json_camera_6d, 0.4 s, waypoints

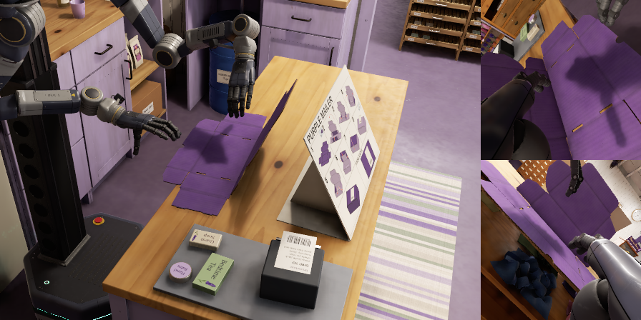R -249 -43 1583, 44 85 29, 87 -33 -37, 96, tips 13 -31 112, 22 125 111, 4 127 112, -14 121 111, -35 113 96. L 0 -169 1619, 12 83 54, 24 -55 80, 96, tips 15 36 106, 21 -130 107, 4 -130 108, -13 -131 104, -30 -124 85. Base. Camera 1810, 4 -81 -59
{"right": {"position": [-0.249, -0.043, 1.583], "rotation": [0.220, -0.412, 0.884, 0.870, -0.328, -0.369], "gripper": 0.096, "thumb": [0.013, -0.031, 0.112], "index": [0.022, 0.125, 0.111], "middle": [0.004, 0.127, 0.112], "ring": [-0.014, 0.121, 0.111], "little": [-0.035, 0.113, 0.096]}, "left": {"position": [0.000, -0.169, 1.619], "rotation": [-0.962, -0.032, 0.271, 0.242, -0.553, 0.797], "gripper": 0.096, "thumb": [0.015, 0.036, 0.106], "index": [0.021, -0.130, 0.107], "middle": [0.004, -0.130, 0.108], "ring": [-0.013, -0.131, 0.104], "little": [-0.030, -0.124, 0.085]}, "base": [0.000, 0.000, 0.000]}

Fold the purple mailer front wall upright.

{"right": {"position": [-0.253, -0.031, 1.593], "rotation": [0.239, -0.402, 0.884, 0.849, -0.356, -0.391], "gripper": 0.096, "thumb": [0.014, -0.036, 0.106], "index": [0.021, 0.130, 0.107], "middle": [0.004, 0.131, 0.109], "ring": [-0.012, 0.131, 0.104], "little": [-0.030, 0.125, 0.084]}, "left": {"position": [-0.002, -0.154, 1.607], "rotation": [-0.963, -0.039, 0.266, 0.242, -0.553, 0.797], "gripper": 0.096, "thumb": [0.015, 0.036, 0.106], "index": [0.021, -0.129, 0.108], "middle": [0.004, -0.130, 0.108], "ring": [-0.013, -0.131, 0.104], "little": [-0.030, -0.125, 0.083]}, "base": [0.000, 0.000, 0.000]}
